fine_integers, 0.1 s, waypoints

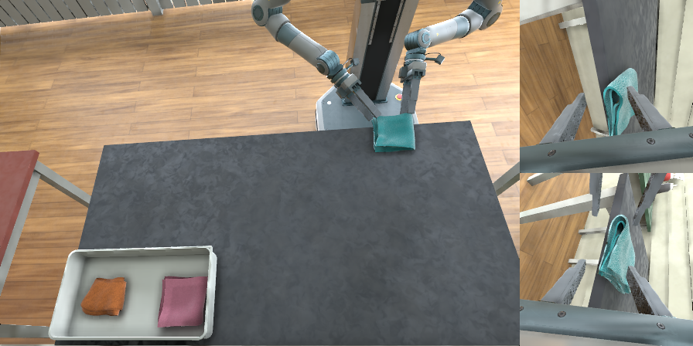R 427 -129 17, 67 61 -42, 48 8 87, 74. L 421 -5 16, 86 -18 -48, 49 -1 87, 74. Base. Camera 1169 -432 1056, -45 -10 -89, 1 99 -12
42663,-12880,1673,12659,20665,14783,7398,42080,-504,1556,16174,14398,7607,7437,0,0,0

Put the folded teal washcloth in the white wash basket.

45125,-10643,1396,12564,20857,14098,7398,45258,-1163,1385,16134,14379,7632,7437,-18,32,-3
